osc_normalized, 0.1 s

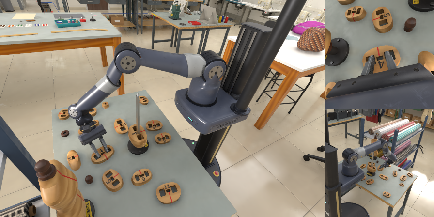R 583 -10 762, -22 63 -74, 94 33 0, 33. Base. Camera 585 499 1448, -40 -65 -65, -89 45 9

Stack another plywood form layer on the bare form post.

[-0.001, 0.004, -0.001, 0.000, 0.001, -0.007, 1.00, 0.000, 0.000, 0.000]
